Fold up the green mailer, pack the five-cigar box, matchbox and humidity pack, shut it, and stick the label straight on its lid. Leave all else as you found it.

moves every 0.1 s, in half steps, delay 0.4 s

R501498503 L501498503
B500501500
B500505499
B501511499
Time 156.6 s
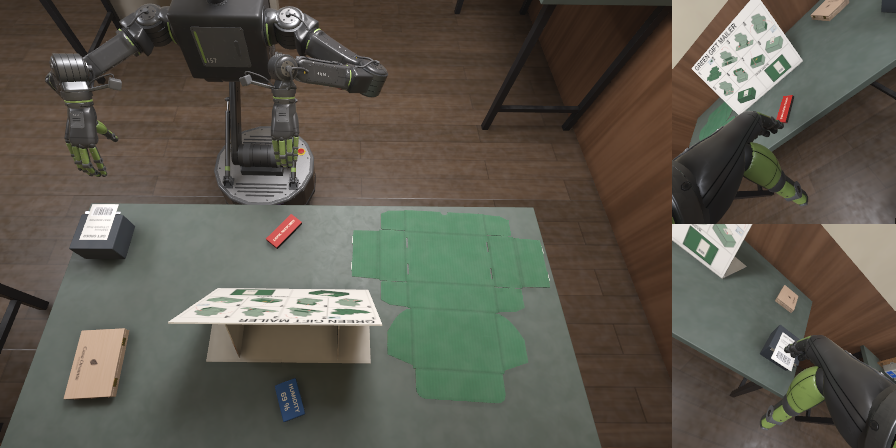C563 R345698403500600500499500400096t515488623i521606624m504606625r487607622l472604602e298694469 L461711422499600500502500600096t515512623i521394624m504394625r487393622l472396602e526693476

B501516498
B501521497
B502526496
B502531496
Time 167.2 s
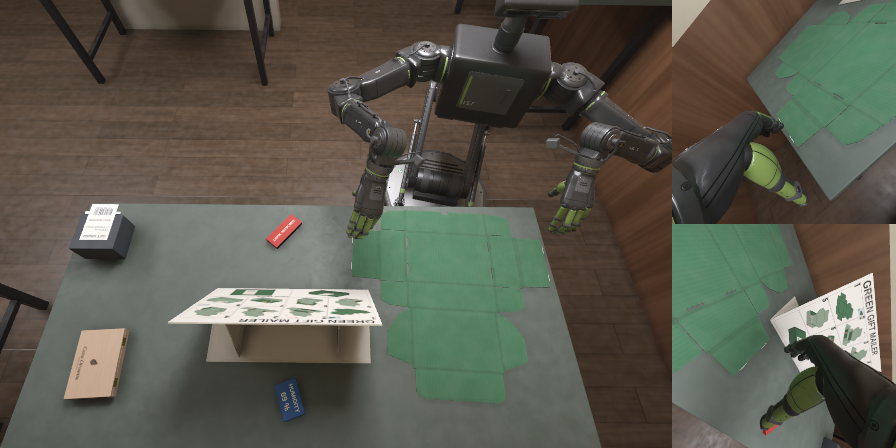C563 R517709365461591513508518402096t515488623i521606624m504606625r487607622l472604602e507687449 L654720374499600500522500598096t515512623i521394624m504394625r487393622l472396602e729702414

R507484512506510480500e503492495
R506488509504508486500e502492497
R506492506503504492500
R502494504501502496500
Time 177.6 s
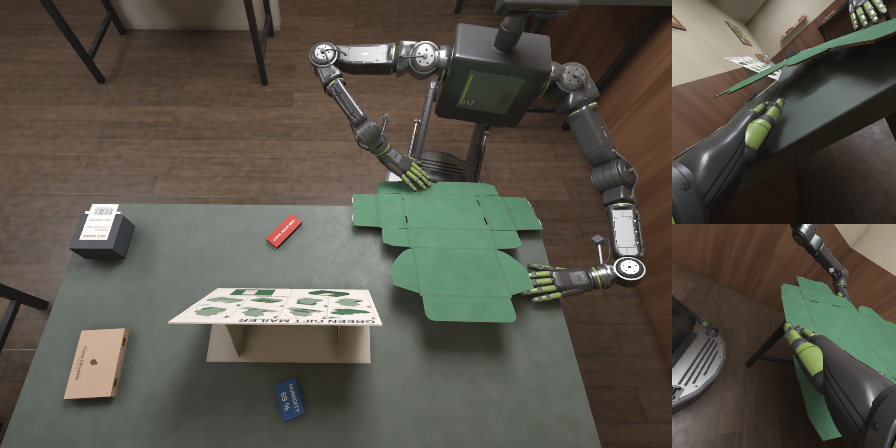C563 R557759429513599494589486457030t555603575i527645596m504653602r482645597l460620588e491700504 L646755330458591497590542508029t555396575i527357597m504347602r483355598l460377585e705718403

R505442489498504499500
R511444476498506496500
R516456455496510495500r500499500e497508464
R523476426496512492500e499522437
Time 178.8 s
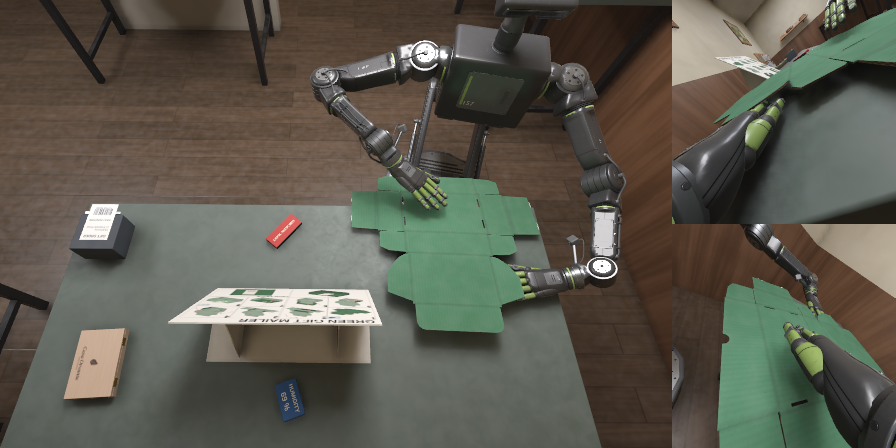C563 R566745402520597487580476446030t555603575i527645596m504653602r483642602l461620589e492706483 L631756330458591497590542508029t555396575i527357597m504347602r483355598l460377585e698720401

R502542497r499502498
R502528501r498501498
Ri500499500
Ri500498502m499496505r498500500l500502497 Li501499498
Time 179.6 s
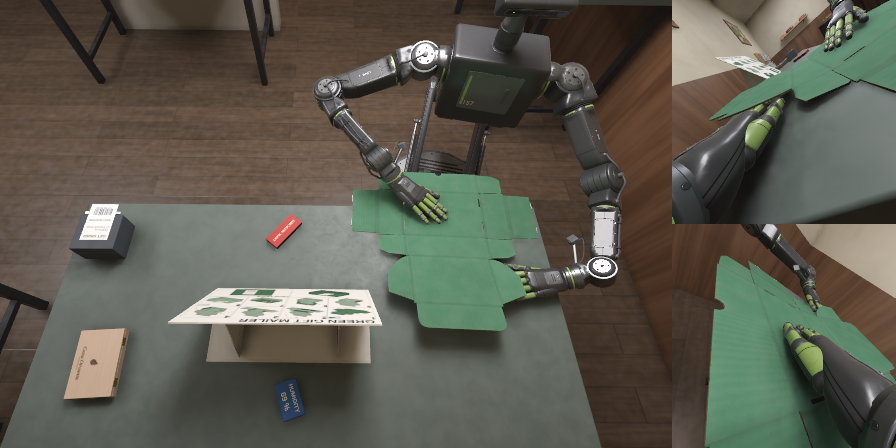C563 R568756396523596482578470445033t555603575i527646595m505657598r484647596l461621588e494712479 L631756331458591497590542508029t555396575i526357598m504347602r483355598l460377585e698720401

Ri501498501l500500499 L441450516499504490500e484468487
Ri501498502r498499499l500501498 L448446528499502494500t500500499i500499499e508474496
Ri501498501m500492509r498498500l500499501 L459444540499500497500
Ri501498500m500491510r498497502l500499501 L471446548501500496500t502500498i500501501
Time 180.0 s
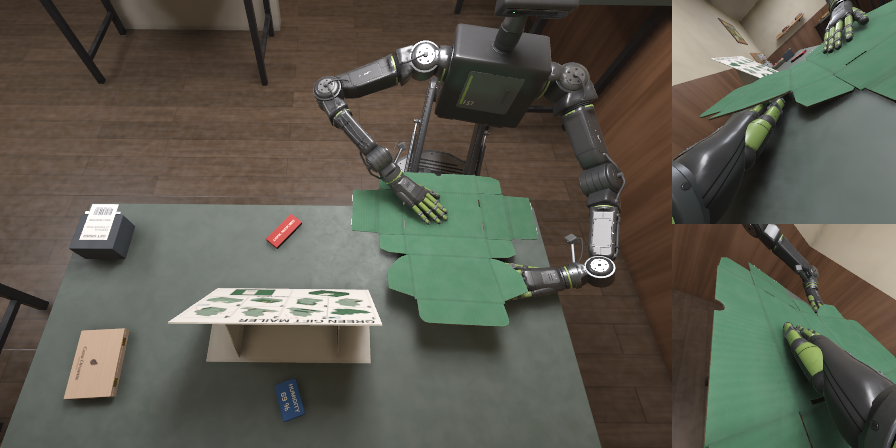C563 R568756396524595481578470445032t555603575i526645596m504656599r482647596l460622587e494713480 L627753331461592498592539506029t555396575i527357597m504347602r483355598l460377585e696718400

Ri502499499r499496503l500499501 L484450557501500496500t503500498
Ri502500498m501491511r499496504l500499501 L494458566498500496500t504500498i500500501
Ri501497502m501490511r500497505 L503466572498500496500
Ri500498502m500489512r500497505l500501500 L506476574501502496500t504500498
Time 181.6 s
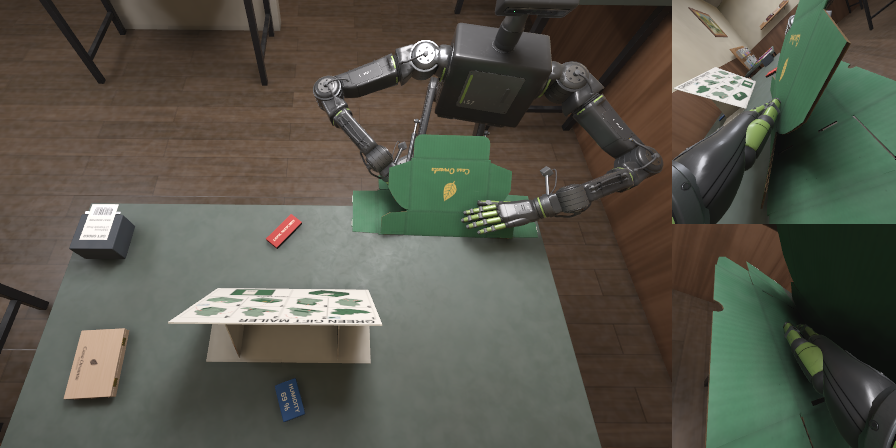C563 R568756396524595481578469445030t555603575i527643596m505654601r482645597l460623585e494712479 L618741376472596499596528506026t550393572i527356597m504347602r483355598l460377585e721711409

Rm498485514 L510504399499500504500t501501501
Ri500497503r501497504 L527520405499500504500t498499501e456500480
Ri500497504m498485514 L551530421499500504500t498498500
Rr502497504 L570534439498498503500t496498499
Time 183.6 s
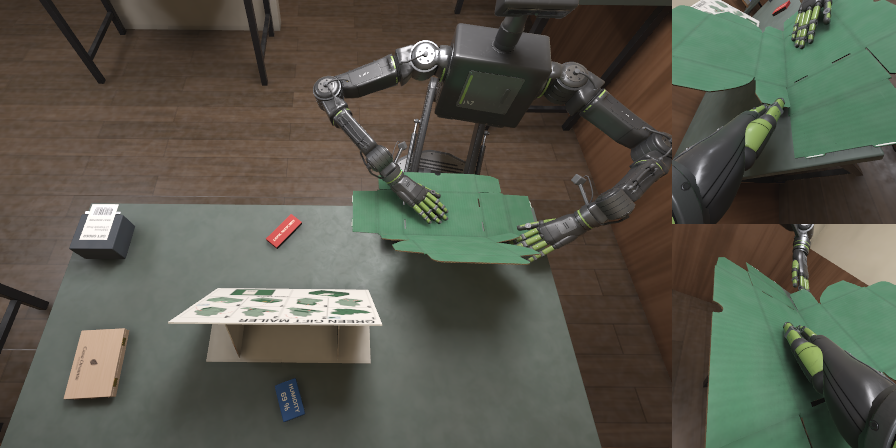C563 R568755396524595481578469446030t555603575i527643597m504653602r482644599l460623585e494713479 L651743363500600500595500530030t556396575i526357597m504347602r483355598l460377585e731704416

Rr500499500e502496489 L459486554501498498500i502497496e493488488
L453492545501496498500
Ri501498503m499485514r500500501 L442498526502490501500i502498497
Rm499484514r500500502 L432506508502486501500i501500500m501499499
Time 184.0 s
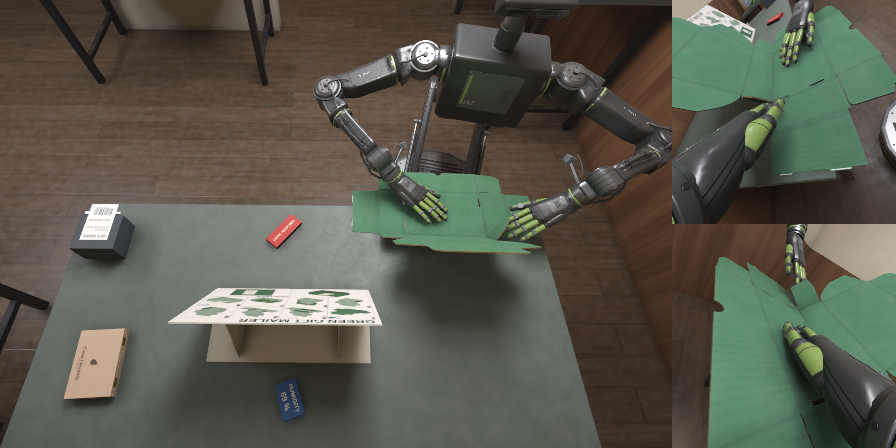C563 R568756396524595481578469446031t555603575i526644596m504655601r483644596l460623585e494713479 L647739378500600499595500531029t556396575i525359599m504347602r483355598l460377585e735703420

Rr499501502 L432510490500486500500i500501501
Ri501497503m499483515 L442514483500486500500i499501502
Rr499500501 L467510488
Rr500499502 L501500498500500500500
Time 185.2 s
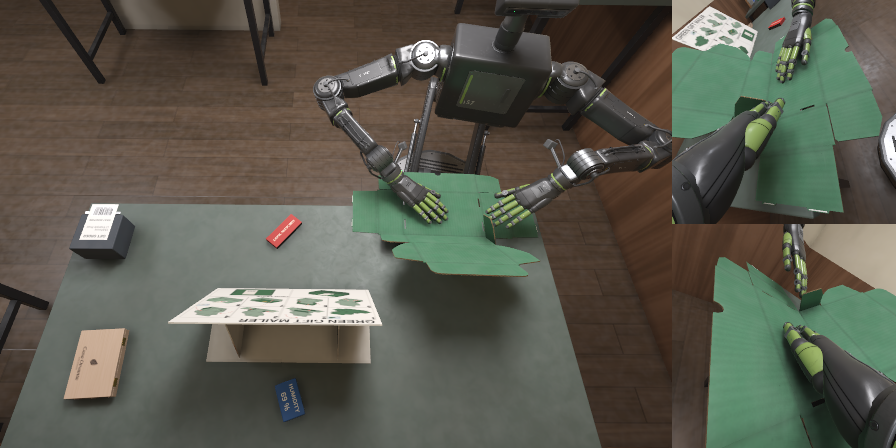C563 R568755396524595481578470446030t555603575i527643597m504654601r482645597l460623585e494712479 L640737386499600499594501535030t556396575i527357597m505346602r483356598l460377585e732702416

R491440503509496511500i499501499m500498502 L543498522497502508500
R491446503508496510500m501509493 L513498506
R493470500i500499500m501512490
Rm501511491
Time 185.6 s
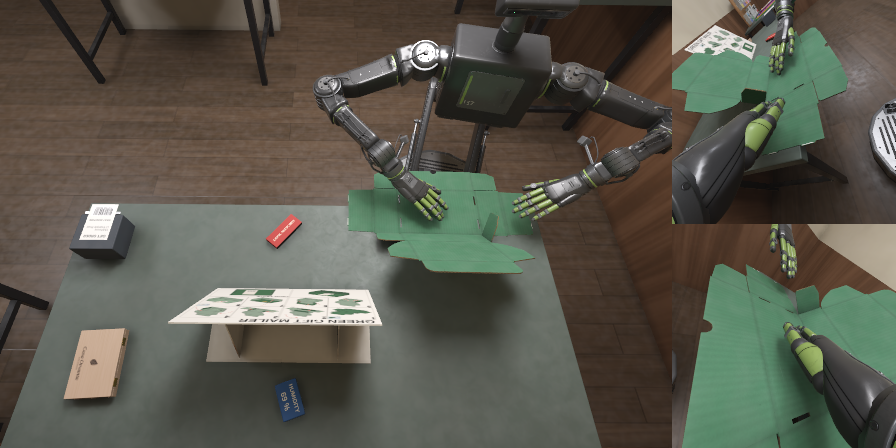C563 R566748397517598488582479446022t555603575i527643598m503638615r482644597l460623585e494709477 L659735390492600498596508528030t556396575i527357597m505346602r483356598l460377585e746698435

Ri500503496m501508492
hold
Rm500503496 B499498502
Rm500501498 B497491510
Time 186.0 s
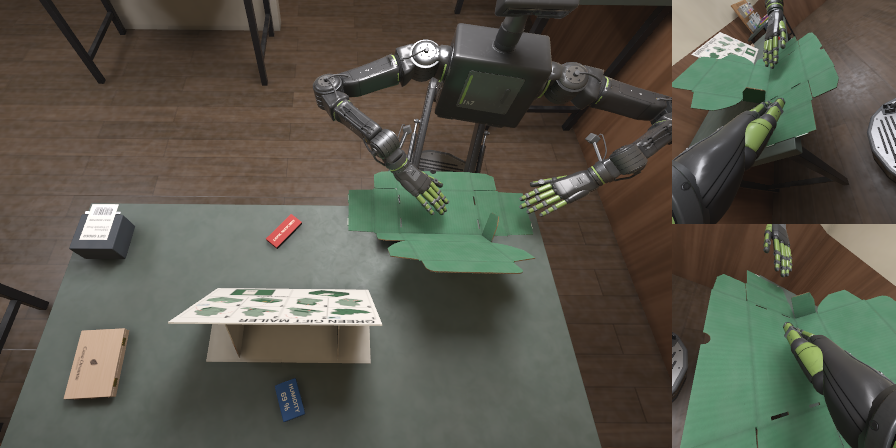C563 R564739397512599493584486447025t555603575i526639602m504647609r482644597l460623585e495705474 L663735392490599497596511527030t556396575i527357597m505346602r483356598l460377585e750696444

R499498502i501503496 B493479522
B489466536
B486455548
B484448557
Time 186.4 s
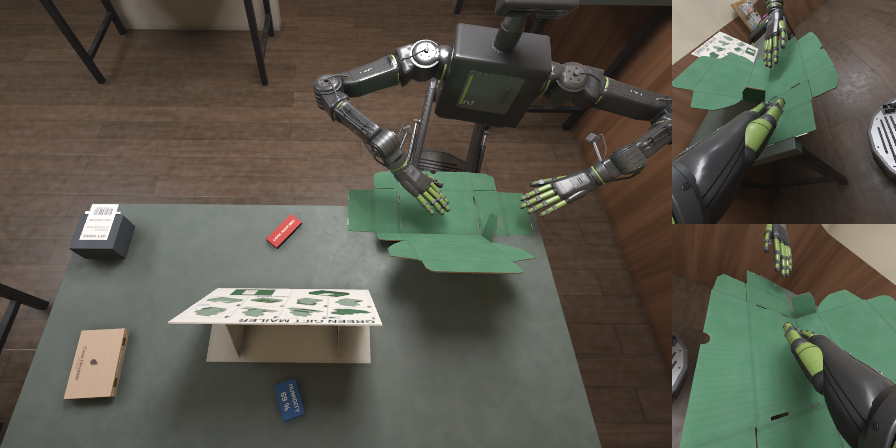C563 R565739397511599493584487448028t555603575i526640601m504653602r482644597l460623585e494705473 L663736393489599497595511528030t556396575i527357597m505346602r483356598l460377585e750696446

L497498501 B483443562
B483441563
B483444561
Ri500503496 B485449555
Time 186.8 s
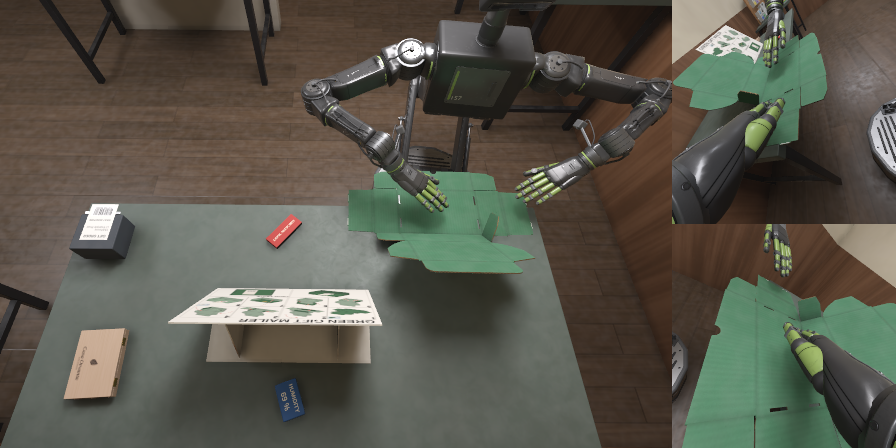C563 R562739399512599494590486458028t555603575i527640601m504653602r482644597l460623585e485705468 L660735406490599496592511539030t556396575i527357597m505346602r483356598l460377585e742696463

B487457546
B490468535
B493481522
B497493509
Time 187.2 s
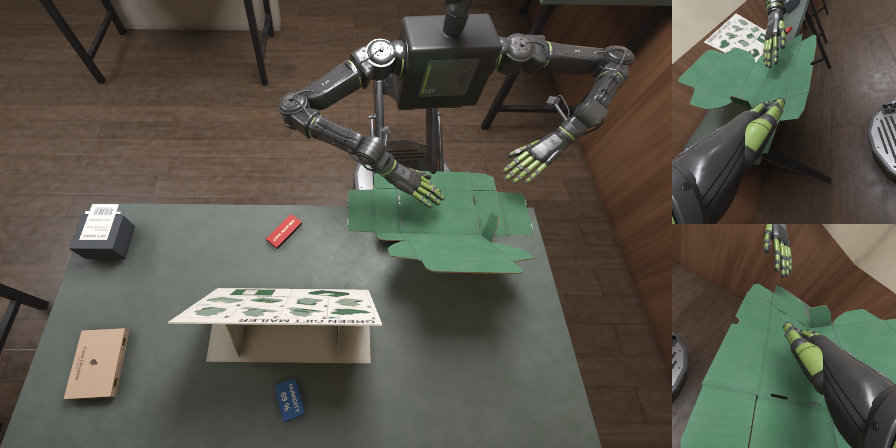C563 R557739401514599497596486477028t555603575i527640601m504653601r482644597l460623585e466705450 L651735428491599494582511557030t556396575i527357597m505346602r483356598l460377585e718696505

hold
hold
hold
hold
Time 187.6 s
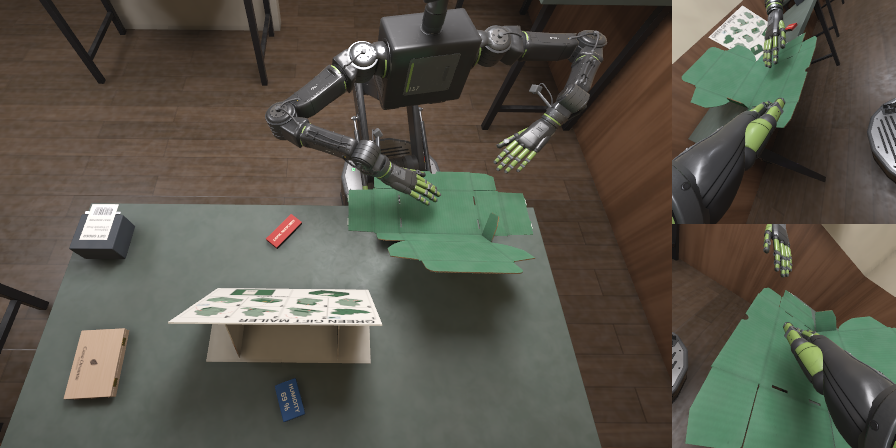C563 R555739401514599498598486485028t555603575i526640601m504653601r482644597l460623585e462705443 L647735435492599493577510563030t556396575i527357597m505346602r483356598l460377585e708696517

hold
hold
hold
R500498493503500502500 L502502504499504502500
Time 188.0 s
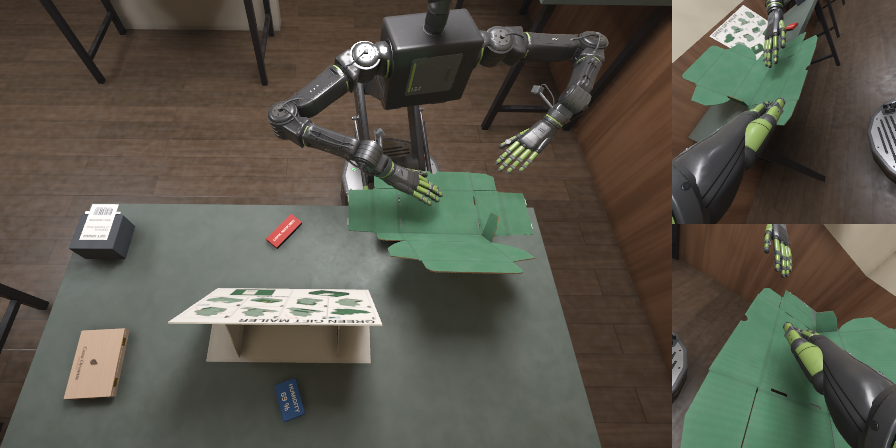C563 R556739401514599498598486485028t555603575i526640601m504653601r482644597l460623585e462705443 L648735435492599493577511563030t556396575i527357597m505346602r483356598l460377585e709696517

R502498461519494508500 L517518521497524508500
R503496427536490514500 L532536538494544516500
R506504427536490514500 L531544540491548521500
R504518447526492512500 L515546539491546521500
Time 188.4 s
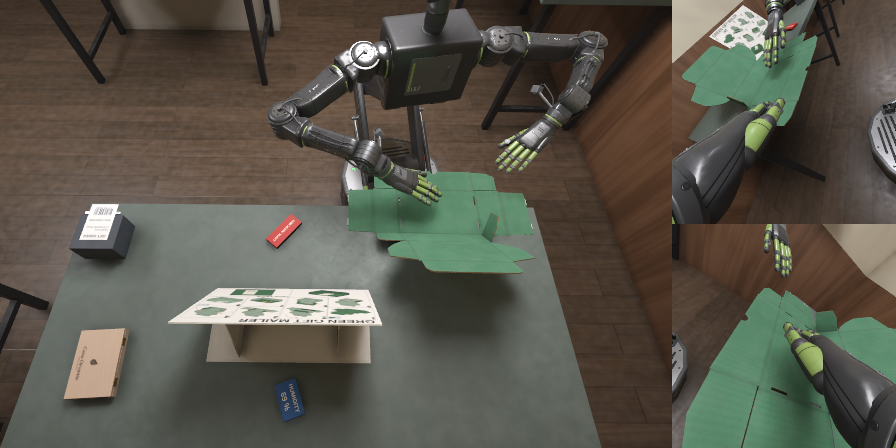C563 R556739401513599498598486484028t555603575i526641601m504653601r482644597l460623585e462705443 L648735435492599493577511562030t556396575i527357597m505346602r483356598l460377585e708696517

R496530473514496507500 L481546533493534514500
R490536493i500499500 L446544524495518511500
R487538501i500503496 L418542518496504509500
R487534501 L405540513497496508500
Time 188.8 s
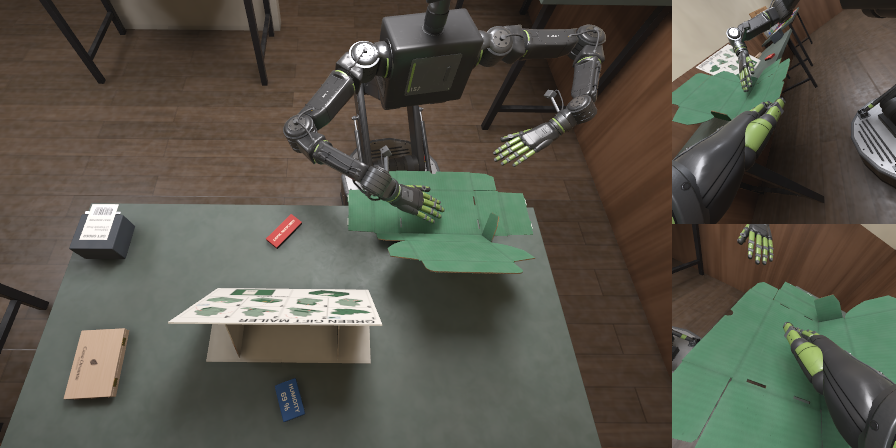C563 R556740389503598521599499489029t555603575i526641601m504653601r482644597l460623585e475706431 L653743442478597493590523536030t556396575i527357597m505346602r483356598l460377585e708695523

R489526502 L397540510497494505500
R493520503m498498502r498499502 L397540506497492505500
Rm498496506l500501499 L402536502498492506500
R496512502503500507500i501503496m498495507r497497505 L406530497498494506500e489540437
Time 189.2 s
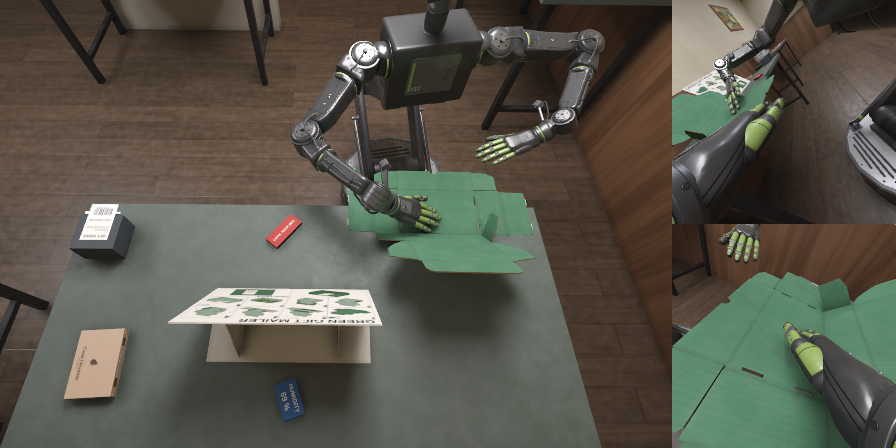C563 R555747387502597525600501490029t555603575i526639602m505655600r483647595l460623585e479708429 L640754447469595492591532525030t556396575i527357597m505346602r483356598l460377585e708698520

Ri501503496m497494508r497495507e503490495 L410522490498494503500
Ri501503495m497493508r497492510 L416514482499494502500
Ri500499500m497493509r497492510 L419508477499494502500
Rm497493508r497492509 L424504473499492502500
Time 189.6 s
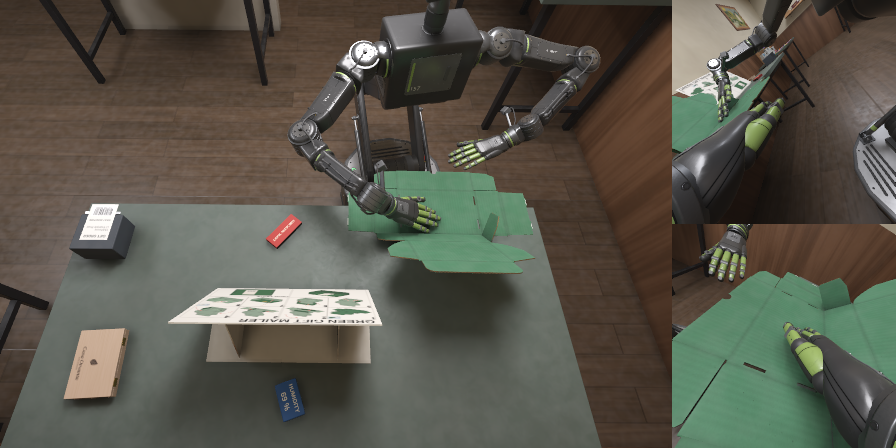C563 R554749387504597523600498490031t555603575i526641600m506658597r484650591l460624584e477710430 L615763448466593489588536530030t556396575i527357597m505346602r483356598l460377585e707709507

Ri500499500m497492508r497492509 L427500473500492500500
R496514502i500505494m497492508r497492508 L431496471500494500500
Ri501506493m497493507r497492508 L453480481498498499500
Ri501506493 L483460496501502496500
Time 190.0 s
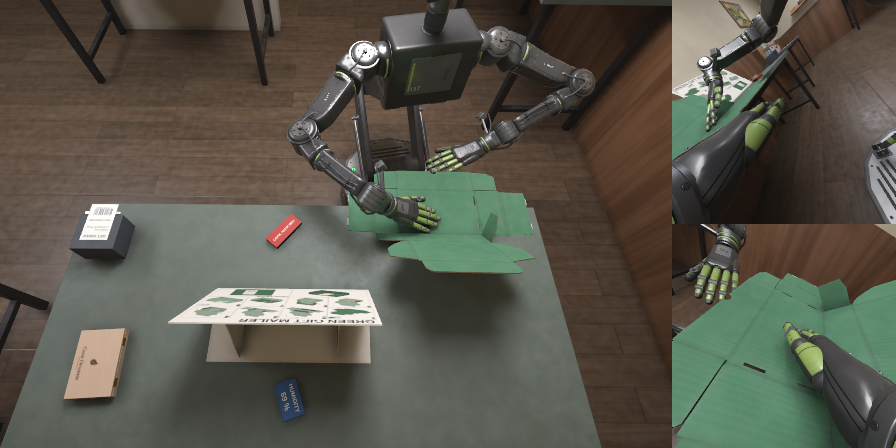C563 R554748387505597523600497491030t555603575i526640602m505656599r483648594l460624584e477709430 L599765444465593487587537533030t556396575i527357597m505346602r483356598l460377585e703715494

Ri500500499m497493508 L506446499501506491500
Ri500500499m497493508r496492508 L511442495502510489500
Ri500499500r497492509 L511444483503514488500
Ri500502497r497492509 L512446474503514488500
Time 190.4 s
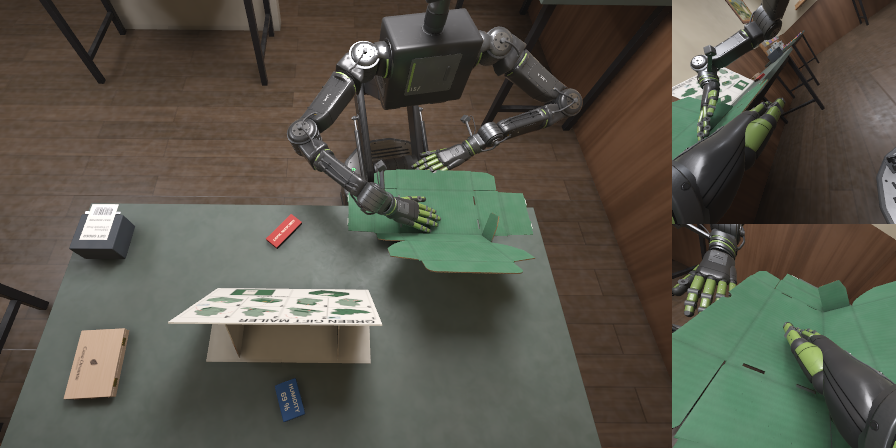C563 R555748387505597523600497491030t555603575i527642600m505655599r483647594l460624584e477709430 L587763439466593487586536535030t556396575i527357597m505346602r483356598l460377585e695725482

Ri500502497m497492510r497492509 L513450463503514488500l499499499
Ri500502497m497491510r498491510 L511456455504514486500
Ri500502497m497489512r498490510 L507462450503512488500l498500499
Rr498490511 L506470444504510491500l499502501
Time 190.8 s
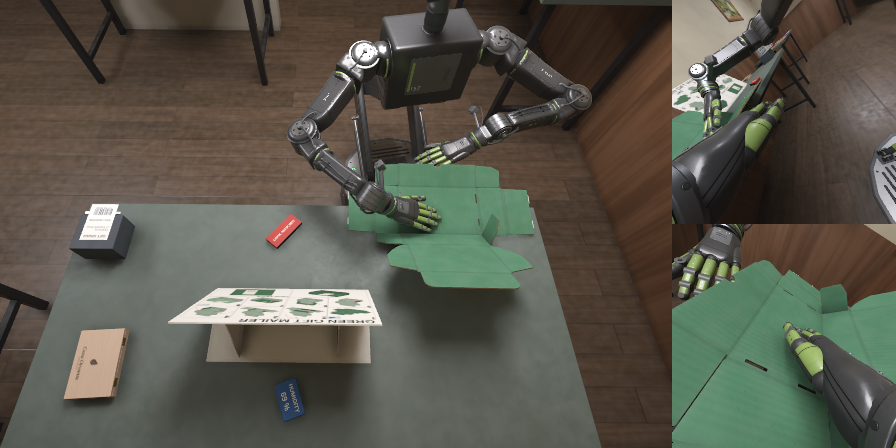C563 R555747387507597522599495491030t555603575i527642599m505656598r482646595l460624584e477709430 L589751438473596491591528529030t556396575i527357597m505346602r483356598l461377586e695716476

Ri501502496m497488513r498490511 L504482440l499501500
Ri501502496m497487513r499490510 L501494438502502497500l498498497
Ri501502496m498487514r499489510 L499508437l496498497
Ri501502496m499486514 L501520438l493498497
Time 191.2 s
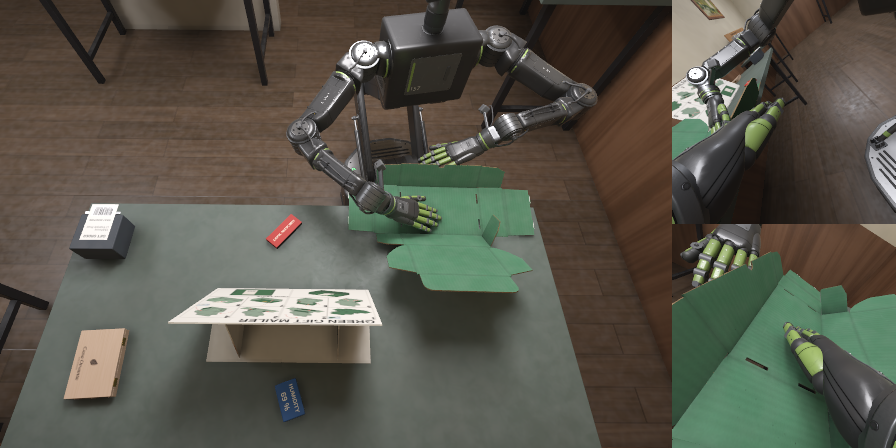C563 R555747386507597522599495490031t555603575i526643598m504656598r481646596l460624584e477709431 L592743429481598495596520520030t556396575i527357597m505346602r483356598l461378586e692708469

Ri500502498r502490510 L502518453l490499497
Rm501488511r502490510 Ll490497496
Rm501489511r503489511 L503494514l492497496
Ri500502497m501489510 L504482544l493498497
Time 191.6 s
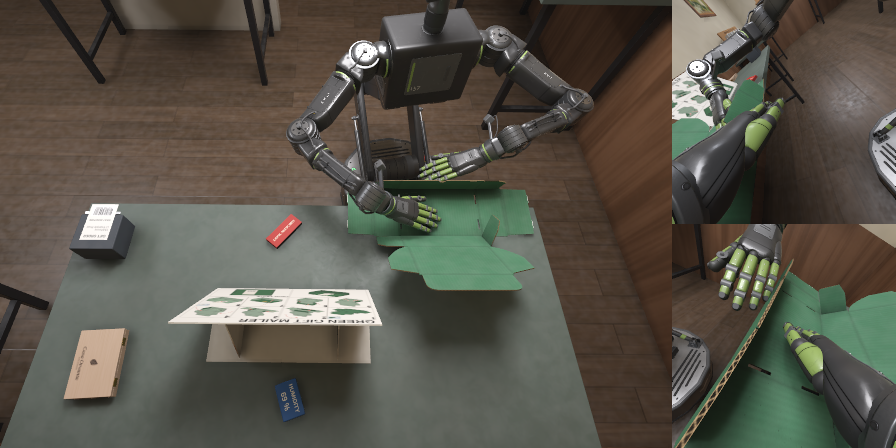C563 R555747386507597522599495489030t555603575i527643598m502654601r479645597l460624584e477709431 L592742418483599497597517517030t556396575i527357597m505346602r483356598l467379587e687708462

Rm502490510r503490510 L504486563502496501500e529488529
Rr503490510 L501500570501494503500e533490534
Rr503490510 L499518569500490507500e533506541
Ri500502498r503490510 L498530564498488511500
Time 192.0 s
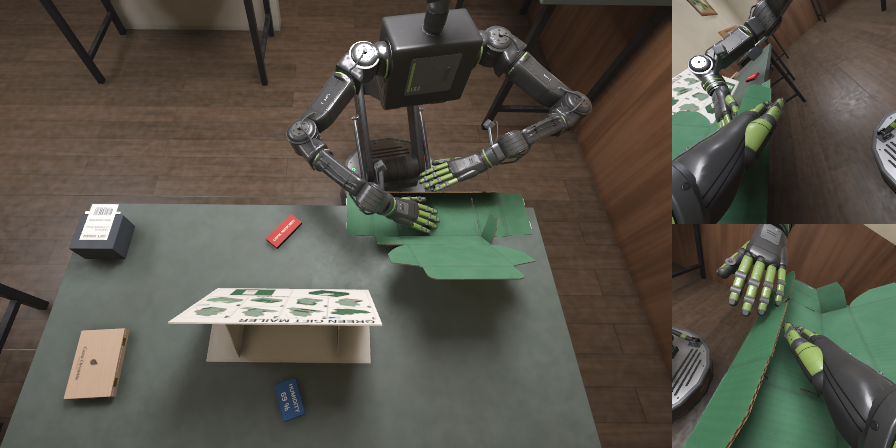C563 R555748386507597522599496489030t555603575i527644596m502652603r480644597l460624584e477709430 L592743417483598497597517518030t556396575i527357597m505346602r483356598l459375582e685709461

Rm501490510r503490510 L523526549499490509500l503502503
L560512533502496501500l504502504
Rm501491509r503490510 L589500518503500495500l504502503
L601496515503504492500
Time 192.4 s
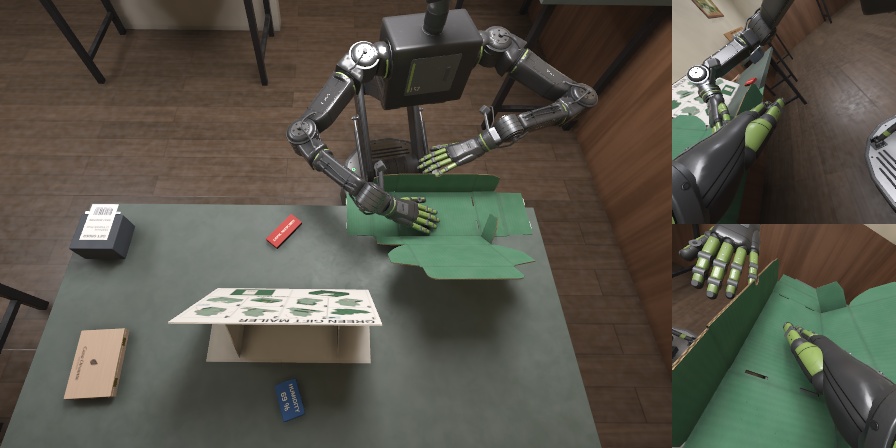C563 R555748386507597522599496489030t555603575i527643597m504653603r481645597l460624584e477709431 L592744431479598495595521522030t556396575i527357597m505346602r483356598l455375581e692708468

Ri500499500m501491509 L608494512503504492500
L608494512504504491500
Ri500499501 L605498505502502489500
Rr503491510 L603506494501498491500
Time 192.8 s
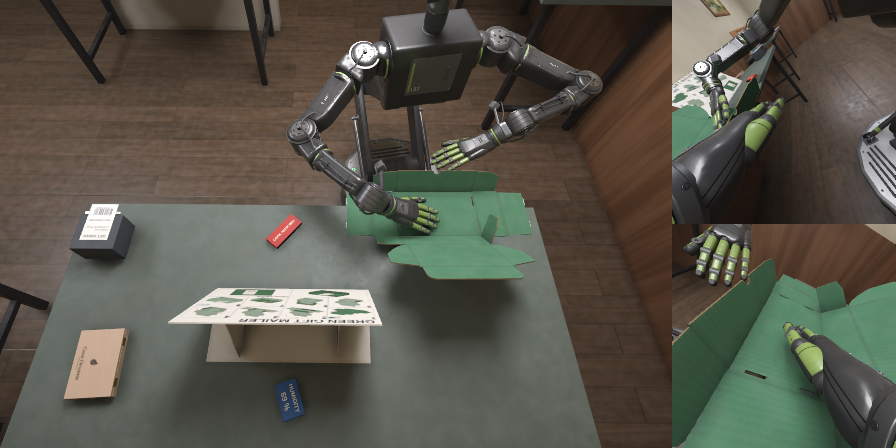C563 R555748386507597522599496489030t555603575i527645595m504653603r482645597l460624584e477709431 L606747437479598495594521525030t556396575i527357597m505346602r483356598l459377585e700708483

Rm501492508 L602518484503494492500
L599526475504492493500
Rr503490510 L569520479503492495500
Rr503489511 L530508491
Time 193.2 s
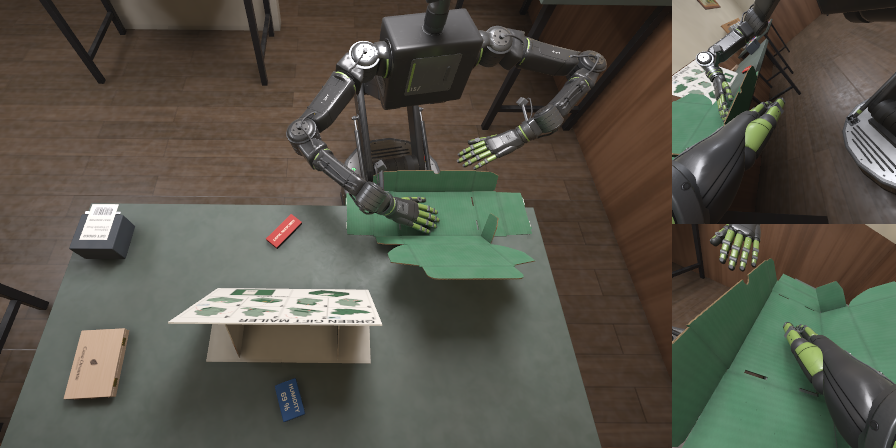C563 R555748386507597522599496488030t555603575i527644596m505653603r482645598l460624584e477709431 L633747439486599496596514524030t556396575i527357597m505346602r483356598l460378585e707702504

Rr502489510
Rm500493507 L497498501
Rr502490509
Rr502491509
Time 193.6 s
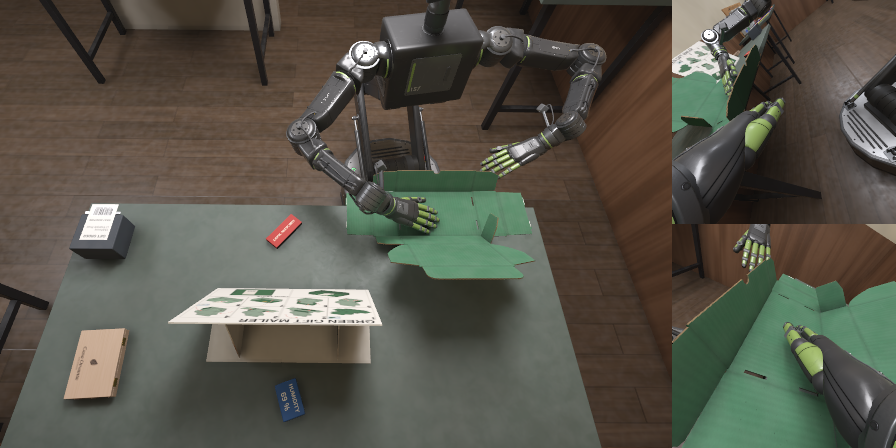C563 R555748386507597522599496488030t555603575i527644596m505653603r483645598l460624584e477709431 L648751436489599497595511529030t556396575i527357597m505346602r483356598l460378585e708702509

Rm500493507
L497500498
hold
Rm499493507r501491509
hold
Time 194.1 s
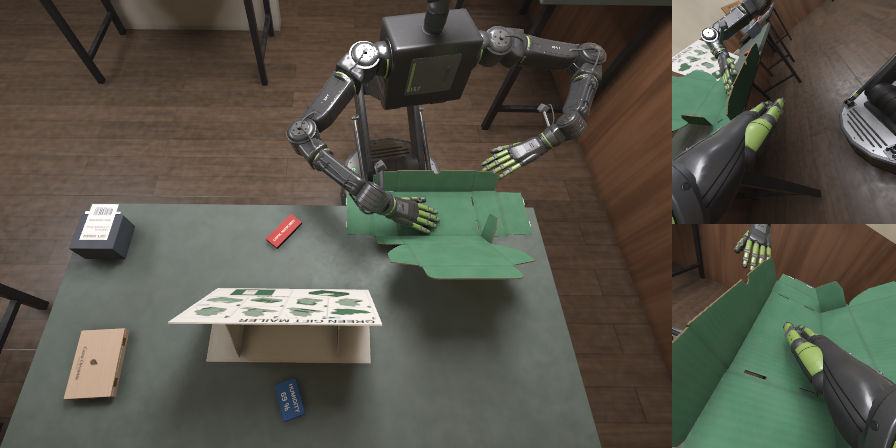C563 R555748386506597522599496488030t555603575i527644596m505653603r483645597l460624584e477709431 L648751436490599497595511529030t556396575i527357597m505346602r483356598l460378585e708702508

Rm499494507
L500498493e500494493
L501496467500494500500
L503492442498492499500
Rm499493507 L505484436500502500500
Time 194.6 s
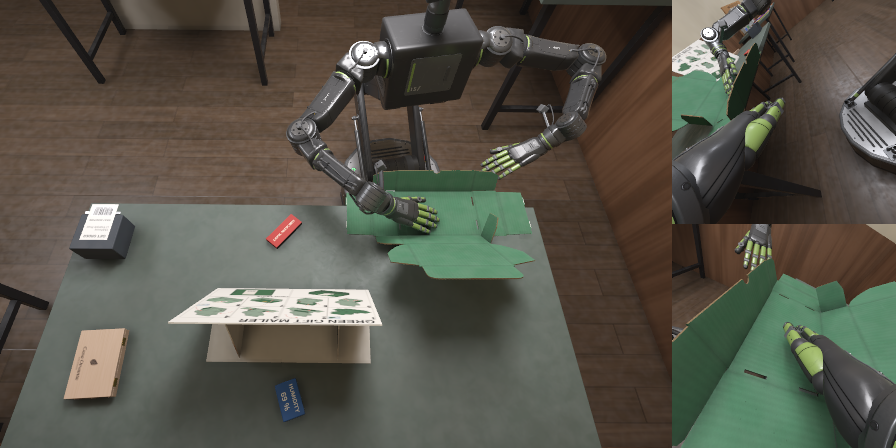C563 R554748386506597522599496489030t555603575i527644596m505653602r483645597l460624584e477709431 L647751435490599497595511529030t556396575i527357597m505346602r483356598l460378585e708702508

L506476437500512500500
Rm499493506 L503474437500518500500
Rm499494506 L499474437498522499500
L495474436498524499500r498499499
